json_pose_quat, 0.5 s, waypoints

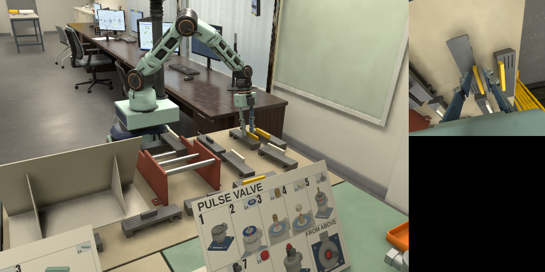R 350 413 911, 24 1 -97, -3 100 0, 34. Base. Camera 1519 -496 1557, -79 45 -42, 49 87 2
{"arm": {"position": [0.350, 0.413, 0.911], "rotation": [0.122, -0.017, 0.992, 0.001], "gripper": 0.034}, "base": [0.000, 0.000, 0.000]}

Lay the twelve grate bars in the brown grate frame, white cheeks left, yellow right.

{"arm": {"rotation": [0.122, -0.022, 0.992, 0.002], "gripper": 0.001}, "base": [0.000, 0.000, -0.001]}
